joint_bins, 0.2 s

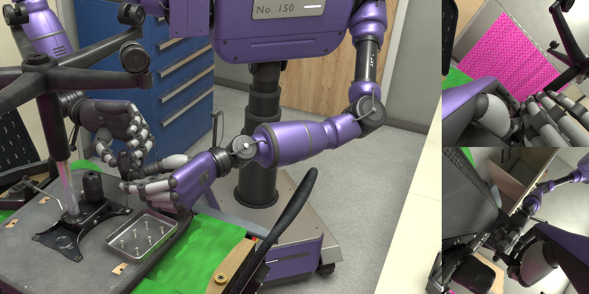R joints 4 120 -65 129 -108 -68 89, 538 -621 901, 100 -9 -4, 9 100 -2, 25, tips 25 59 216, 37 110 220, 7 111 220, -22 104 212, -48 108 191. L joints 59 -17 -84 69 -1 -13 136, 548 -612 841, -35 -93 -14, -94 35 1, 3, tips 23 -64 215, 30 -109 217, 11 -79 110, -18 -75 98, -39 -73 89. Torso joints 329. Camera 1647 -705 1605, -81 26 -52, 29 96 2

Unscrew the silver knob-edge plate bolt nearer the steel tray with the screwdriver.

126 128 131 122 117 126 138 16 128 128 128 128 128 128 128 128 128 128 128 128 128 128 128 117 127 136 132 118 121 125 0 128 128 128 128 128 128 128 128 128 128 128 128 128 128 128 128
